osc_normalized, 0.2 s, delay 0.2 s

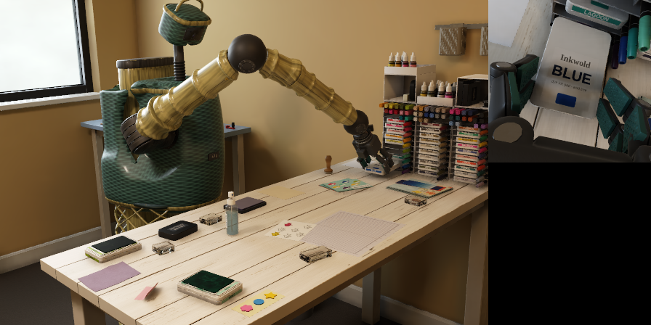R 706 337 42, 9 63 -77, 99 -14 -1, 83. Base. Camera 1506 -1471 542, -60 76 -24, 79 61 -3

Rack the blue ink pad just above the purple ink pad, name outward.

[0.003, 0.037, -0.004, 0.000, 0.000, 0.000, -0.28, 0.000, 0.000, 0.000]
